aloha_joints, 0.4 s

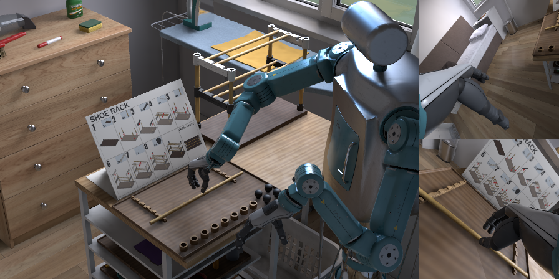R joints 65 25 -88 82 32 -94 119, 525 -206 60, 0 1 -100, 54 -84 0, 20, tips 15 29 125, 24 64 126, 6 64 125. L joints 22 28 3 127 28 -106 15, 444 311 234, 0 0 -100, -100 0 0, 96, tips 15 12 123, 21 -106 124, 4 -106 125. Torso joints 390. Base. Camera 811 1601 1362, -15 -84 -52, -98 17 0
[0.387, 0.485, 0.055, 2.225, 0.496, -1.847, 0.258, 1.00, 0.015, 0.012, 0.123, 0.021, -0.106, 0.124, 0.004, -0.106, 0.125, 1.131, 0.442, -1.529, 1.428, 0.561, -1.636, 2.078, 0.21, 0.015, 0.029, 0.125, 0.024, 0.064, 0.126, 0.006, 0.064, 0.125, 0.390, 0.000, 0.000, 0.000]

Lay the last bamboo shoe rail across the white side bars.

[0.387, 0.485, 0.055, 2.225, 0.496, -1.847, 0.258, 1.00, 0.015, 0.012, 0.123, 0.021, -0.106, 0.124, 0.004, -0.106, 0.125, 1.108, 0.421, -1.537, 1.367, 0.539, -1.596, 2.071, 0.21, 0.015, 0.029, 0.125, 0.024, 0.065, 0.126, 0.006, 0.064, 0.125, 0.390, 0.000, 0.000, 0.000]
